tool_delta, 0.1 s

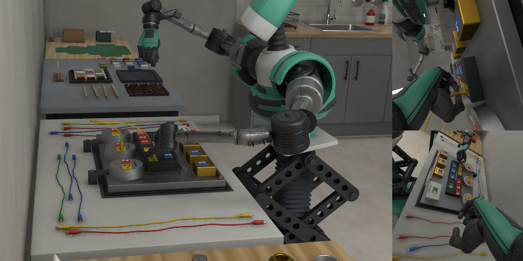R -140 417 2225, 10 98 18, -12 19 -97, 12, tips 17 28 106, 18 66 108, 6 44 74, -10 40 66, -21 39 60. L -114 595 1726, -65 54 53, -60 7 -80, 1, tips 18 -35 107, 19 -56 108, 7 -45 63, -10 -43 57, -21 -42 51. Base. Camera 680, 1 29 96, 100 -4 0

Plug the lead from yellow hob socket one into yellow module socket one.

R500500500500500500501t500500500i499500500m500500499r500500500l500500500 L501500501500500500499t500493497i501506496m500500501r500500500l500500501
